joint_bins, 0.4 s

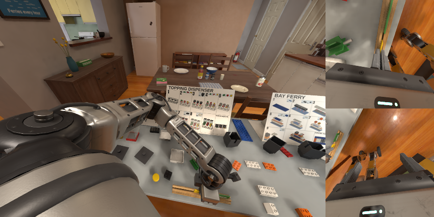R joints 105 79 -100 143 -85 90 -116, 270 -260 260, 0 0 -100, 0 -100 0, 110. L joints 67 24 -106 109 -118 75 36, 316 49 43, 0 0 -100, -83 -56 0, 2. Torso joints 475. Base. Head 45 38. Camera 101 61 581, 56 56 -61, 71 -71 0

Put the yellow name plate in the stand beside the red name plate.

128 128 128 128 128 128 128 255 143 139 139 148 144 142 128 0 128 128 128 128 128 128
